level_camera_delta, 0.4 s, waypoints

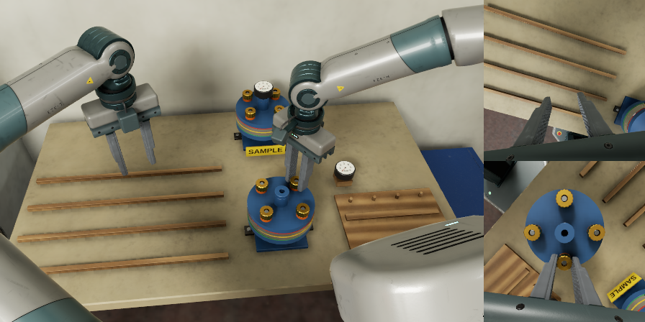R 117 708 609, 0 100 0, -66 0 75, 27. L -223 626 590, 0 100 0, 86 0 51, 50. Camera 1688, -1 73 69, 100 1 0

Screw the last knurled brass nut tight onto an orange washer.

R499500500501502500512 L500500500500500500501
